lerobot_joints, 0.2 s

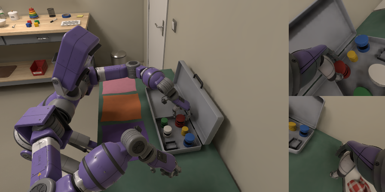R joints 139 66 -84 105 -104 77 -140, 578 -292 953, 0 0 -100, 100 1 0, 57, tips 15 11 124, 24 83 125, 7 83 125, -10 40 66. L joints 125 29 -81 81 60 -73 50, 682 82 871, 0 0 -100, -100 9 0, 46, tips 14 -15 124, 24 -76 125, 7 -76 125, -10 -43 56. Torso joints 262. Base. Camera 535 -638 1613, -7 77 -64, 100 9 0
{"right_j1.pos": 138.6, "right_j2.pos": 65.8, "right_j3.pos": -83.6, "right_j4.pos": 104.8, "right_j5.pos": -104.1, "right_j6.pos": 76.6, "right_j7.pos": -140.2, "right_grip.pos": 60, "right_thumb_x.pos": 15.0, "right_thumb_y.pos": 10.6, "right_thumb_z.pos": 124.4, "right_index_x.pos": 24.0, "right_index_y.pos": 82.7, "right_index_z.pos": 125.4, "right_middle_x.pos": 6.6, "right_middle_y.pos": 83.0, "right_middle_z.pos": 125.3, "right_ring_x.pos": -9.9, "right_ring_y.pos": 40.2, "right_ring_z.pos": 65.8, "left_j1.pos": 125.0, "left_j2.pos": 28.5, "left_j3.pos": -81.1, "left_j4.pos": 81.4, "left_j5.pos": 60.2, "left_j6.pos": -72.7, "left_j7.pos": 49.7, "left_grip.pos": 48, "left_thumb_x.pos": 14.4, "left_thumb_y.pos": -15.2, "left_thumb_z.pos": 124.5, "left_index_x.pos": 24.0, "left_index_y.pos": -75.8, "left_index_z.pos": 125.4, "left_middle_x.pos": 6.6, "left_middle_y.pos": -76.3, "left_middle_z.pos": 125.3, "left_ring_x.pos": -9.9, "left_ring_y.pos": -43.4, "left_ring_z.pos": 56.0, "t1.pos": 262.0, "forward.pos": 0.0, "left.pos": 0.0, "turn_left.pos": 0.0}

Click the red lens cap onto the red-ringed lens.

{"right_j1.pos": 138.6, "right_j2.pos": 65.9, "right_j3.pos": -83.6, "right_j4.pos": 104.8, "right_j5.pos": -104.1, "right_j6.pos": 76.6, "right_j7.pos": -140.2, "right_grip.pos": 60, "right_thumb_x.pos": 15.0, "right_thumb_y.pos": 10.7, "right_thumb_z.pos": 124.4, "right_index_x.pos": 24.0, "right_index_y.pos": 82.8, "right_index_z.pos": 125.5, "right_middle_x.pos": 6.7, "right_middle_y.pos": 83.2, "right_middle_z.pos": 125.3, "right_ring_x.pos": -9.9, "right_ring_y.pos": 40.4, "right_ring_z.pos": 65.4, "left_j1.pos": 124.8, "left_j2.pos": 28.3, "left_j3.pos": -81.2, "left_j4.pos": 80.7, "left_j5.pos": 60.0, "left_j6.pos": -72.4, "left_j7.pos": 49.4, "left_grip.pos": 32, "left_thumb_x.pos": 18.5, "left_thumb_y.pos": -55.2, "left_thumb_z.pos": 111.9, "left_index_x.pos": 20.8, "left_index_y.pos": -53.9, "left_index_z.pos": 119.4, "left_middle_x.pos": 6.0, "left_middle_y.pos": -56.3, "left_middle_z.pos": 118.3, "left_ring_x.pos": -9.9, "left_ring_y.pos": -43.5, "left_ring_z.pos": 56.0, "t1.pos": 262.0, "forward.pos": -0.1, "left.pos": 0.1, "turn_left.pos": 0.0}
